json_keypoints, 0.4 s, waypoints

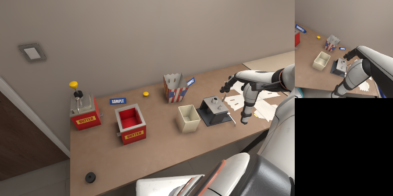R 382 -230 1119, 0 0 -100, 100 0 0, 136, tips 21 -16 175, 33 148 177, 9 149 178, -14 57 93, -30 56 85. Base. Head -4 47. Camera 20 150 1565, 68 -5 -73, -7 -100 0
{"arm": {"points": [381.6, -230.0, 1238.7, 303.4, -230.0, 1118.7, 459.7, -230.1, 1118.7], "thumb": [21.3, -15.8, 175.2], "index": [33.1, 147.7, 177.3], "middle": [8.8, 149.1, 178.0], "ring": [-14.5, 56.8, 93.5], "little": [-30.1, 55.7, 84.9]}, "base": [0.0, 0.0, 0.000], "head": [-0.071, 0.821]}

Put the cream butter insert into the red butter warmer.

{"arm": {"points": [419.4, -234.9, 1222.9, 352.2, -226.7, 1103.1, 485.9, -242.4, 1102.6], "thumb": [21.5, -0.7, 176.4], "index": [33.8, 134.4, 178.3], "middle": [8.8, 132.9, 177.9], "ring": [-14.6, 56.8, 93.5], "little": [-29.6, 55.8, 84.9]}, "base": [0.0, -0.1, 0.000]}
